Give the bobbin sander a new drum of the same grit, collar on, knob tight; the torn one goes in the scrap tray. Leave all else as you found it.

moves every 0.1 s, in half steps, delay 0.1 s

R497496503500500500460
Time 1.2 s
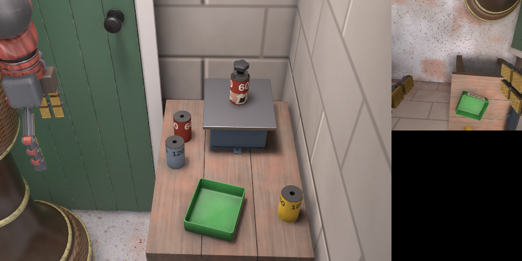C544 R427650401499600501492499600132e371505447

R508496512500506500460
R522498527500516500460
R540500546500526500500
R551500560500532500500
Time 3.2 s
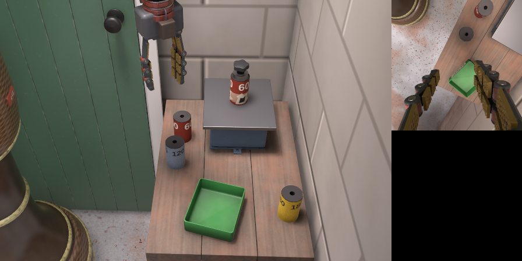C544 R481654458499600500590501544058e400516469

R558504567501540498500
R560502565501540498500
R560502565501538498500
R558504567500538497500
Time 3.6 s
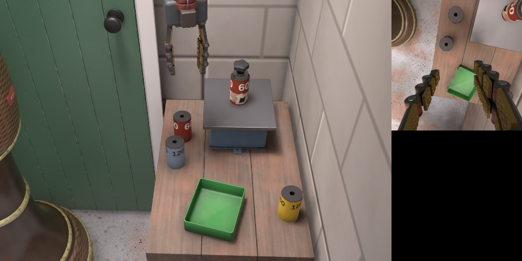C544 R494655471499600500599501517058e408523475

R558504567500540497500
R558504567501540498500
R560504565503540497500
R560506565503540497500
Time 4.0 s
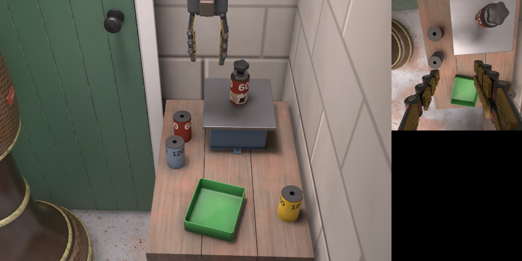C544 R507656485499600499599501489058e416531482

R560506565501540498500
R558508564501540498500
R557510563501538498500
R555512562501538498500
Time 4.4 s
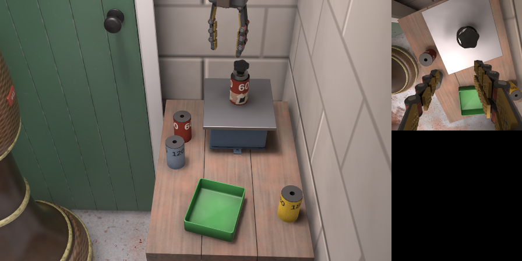C544 R520659498499600500592501462058e424542489

R544514549501532498500
R531516535500524497500
R515510516500514497500
R505502504
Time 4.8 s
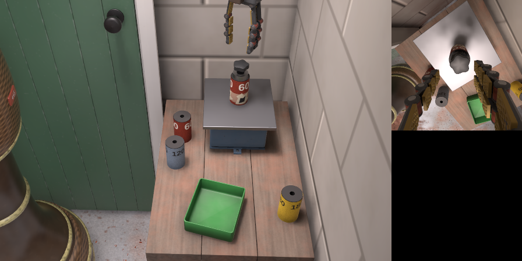C544 R529662508499600499582500443058e430554494

hold
R497494497501500498500
hold
R498512496500502500500
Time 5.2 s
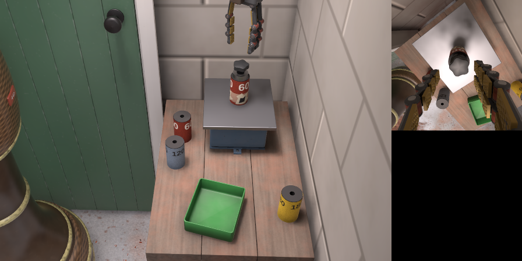C544 R530662508500600500582500442058e431555495

R499538489500506500500
R498558485502506501500
R496560486503506500500
R497552492501504498500
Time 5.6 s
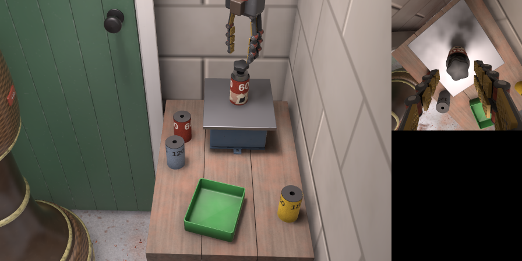C544 R530671507499600500580501440058e433560494

R495544496
R496530499
R497512497
hold
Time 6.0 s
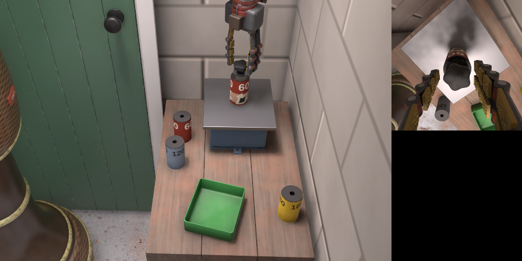C544 R530680506500600500579500438058e434565494

hold
hold
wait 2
R495492496
hold
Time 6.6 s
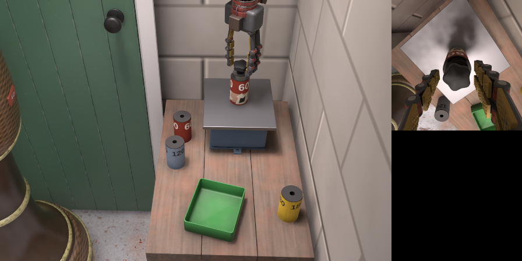C544 R530680506500600500579500438058e434565494

hold
hold
hold
R496496499500500500470
hold
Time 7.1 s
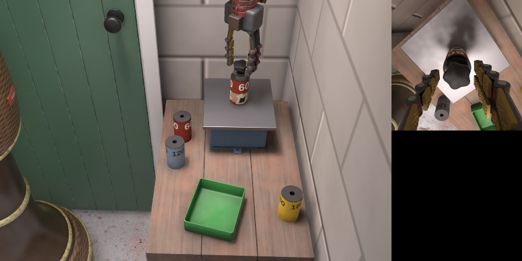C544 R530679506500600500579500439058e434565494

hold
hold
hold
hold
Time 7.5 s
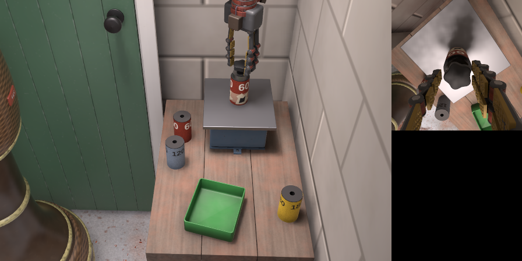C544 R529679506500600500579500439047e434564494

R496496499
hold
R496496499500496500500
R496496499500464500500
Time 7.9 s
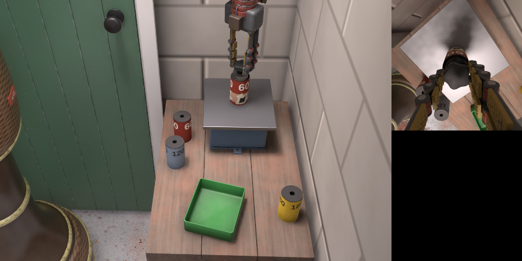C544 R530679506500600500579500438039e434564494

R494496500500420500500
R494496500500392500500
R494494500500384500500
R494494500498384499500
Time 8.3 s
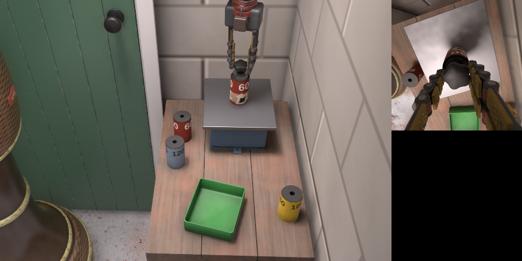C544 R530679506500600500598500479038e434564494

R494494500498384499500
R494494500498382499500
R493494499498382499500
R493494499498382499500
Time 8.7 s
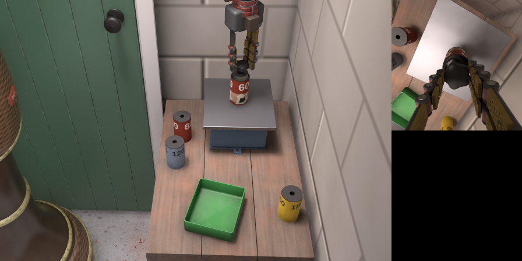C544 R530679506500600501582500557038e434564494

R493494499497384500500
R493494499497384500500
R493494499497384500500
R493494499497382500500
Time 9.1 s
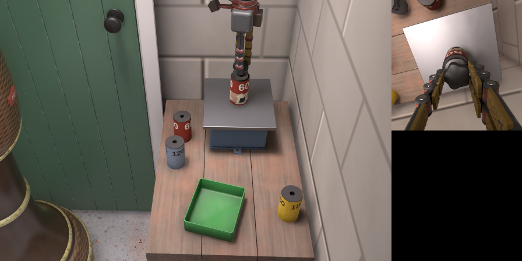C544 R530679506500600501515499599038e434564494

R493492499497382500500
R493492499497382500500
R493492499496384499500
R493492499497384497500
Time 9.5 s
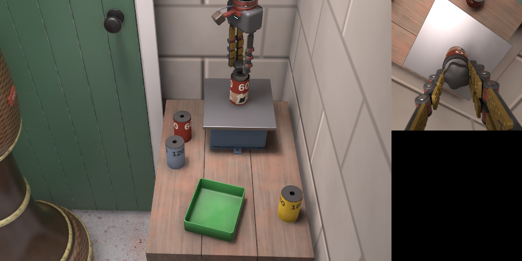C544 R530679506500600501438499579038e434564493

R494492498497382497500
R494492498497382497500
R494492498497384497500
R494492498498384496500
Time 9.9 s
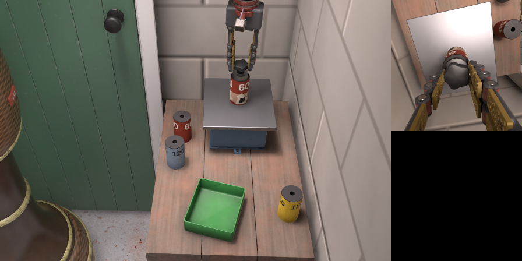C544 R530679506499600501400499509038e434564493

R494492498498382496500
R494492498500382497500
R494492498500384497500
R496490499500384497500
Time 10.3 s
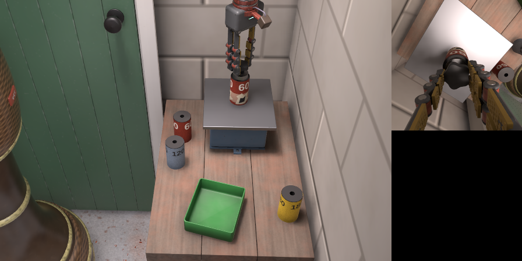C544 R530679506499600500425500434038e434564494

R496490499500386500500
R496490499500420500500
R496490499500462500500
hold
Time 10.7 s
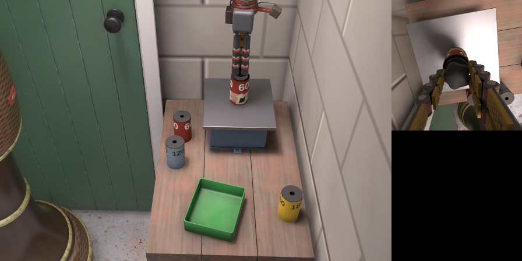C544 R530679506500600500488500401038e434564494

hold
R494496498
hold
hold
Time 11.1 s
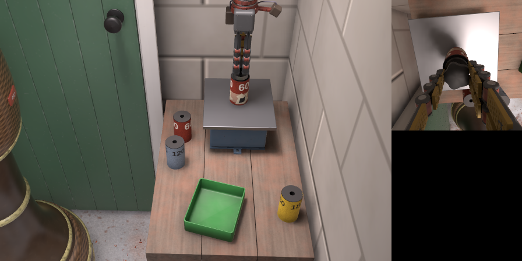C544 R530679506500600500492500400038e434564494

hold
R496496499500500500514
hold
hold
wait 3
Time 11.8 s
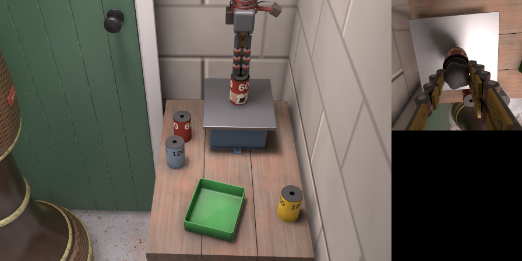C544 R530679506500600500492500400040e434564494

hold
hold
hold
R497494497501528498500
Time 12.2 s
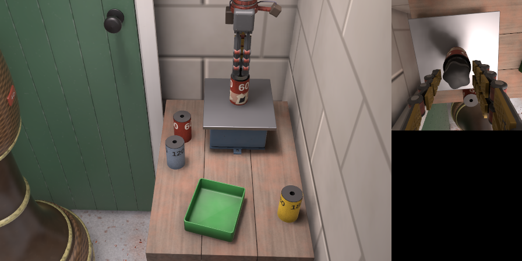C544 R530679506500600500492500400053e434565494

R496492499501572498500
R496492499500604500500
R497494497500614500500
R497496497501614498500
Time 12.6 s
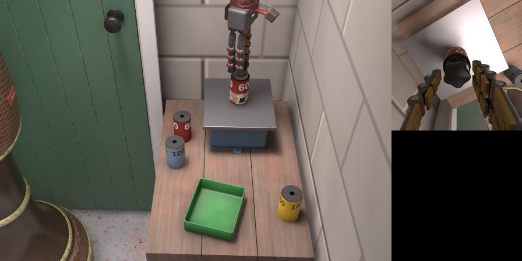C544 R529678506500600500444500417052e434564494

R497496497501614498500
R497496497503614500500
R497496497502614501500
R497496497502614501500
